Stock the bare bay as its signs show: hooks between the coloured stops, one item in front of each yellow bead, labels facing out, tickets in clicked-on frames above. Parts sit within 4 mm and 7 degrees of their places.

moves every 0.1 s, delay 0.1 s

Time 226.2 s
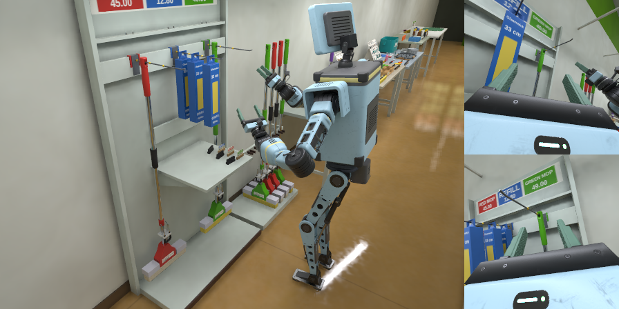C528 R539614737425441530539498592060e633677768 L519646656463440571589500546091e570666548

R509502534505515491500
R509502536505515491500
R509502536504515491500
R509502537504516491500
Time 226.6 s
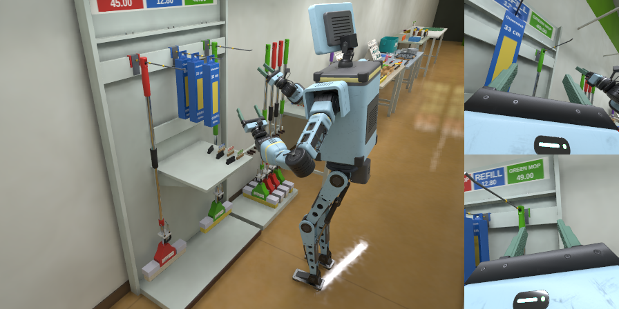C528 R543615751426448542556486581060e638675774 L519646656463440571589500546091e570666548

R507503538504517493500
R505504539503517495500e505493508
R502504540502517497500
R500504542501518500500
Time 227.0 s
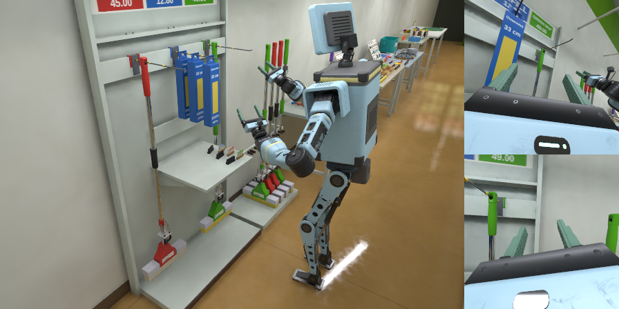C528 R546616766431453555570475567060e641672778 L519646656463440571589500546091e570666548

R499506542500519501500
R500505542500519501500
R500505542501518501500
R500505542501518501500
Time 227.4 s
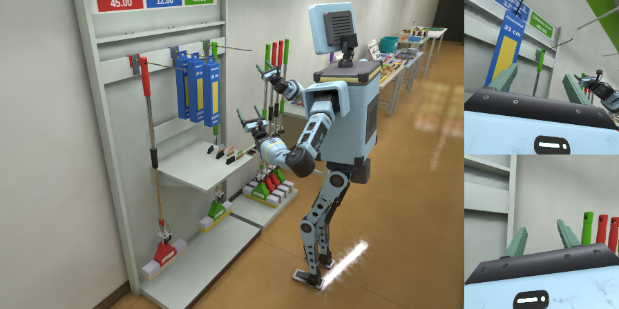C528 R546619786451452573587474541060e639671778 L519646656463440571589500546091e570666548

R502505542501519502500
R504503540501518503500
R508502539502517505500
R513500539503516508500e490489500
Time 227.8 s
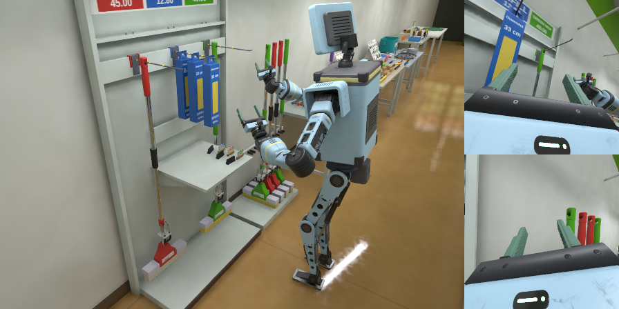C528 R547620805474449582596476515060e634669776 L519646656463440571589500546091e570666548

R515500538504515509500
R516499537504515510500
R515500536504514509500
R514499534504514509500
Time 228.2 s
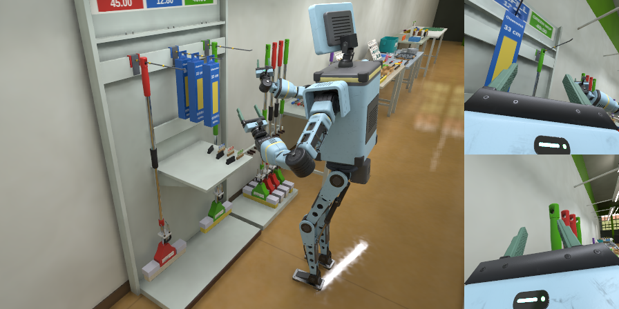C528 R553620821501443582599489491060e628664775 L519646656463440571589500546091e570666548

R510500525503510507500
R507500516502507504500
R504501508
hold
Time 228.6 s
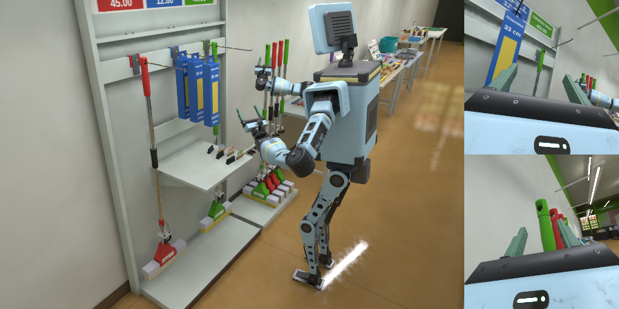C528 R557620833520439577597499475060e622658773 L519646656463440571589500546091e570666548

hold
R500500500
hold
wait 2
R502498507500500501492
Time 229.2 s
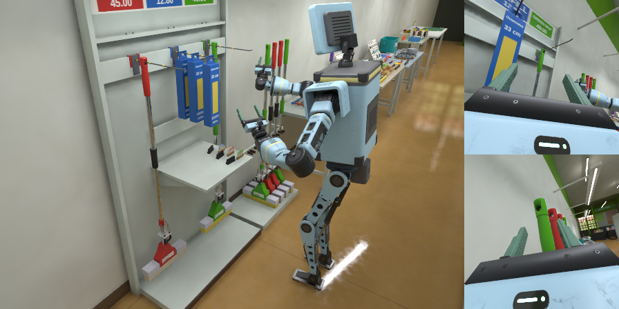C528 R557620833520440577597500474060e621657773 L519646656463440571589500546091e570666548

R504495515
R507493522
R508493527
R508495528
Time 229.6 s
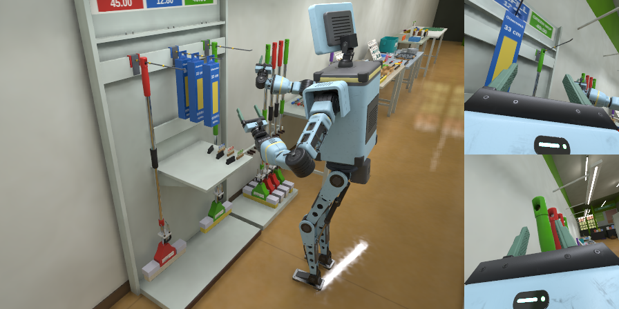C528 R559618839521440577597501474052e621655774 L519646656463440571589500546091e570666548

R507498525
R506500519
R504501513499500500460
R502500507499500500460
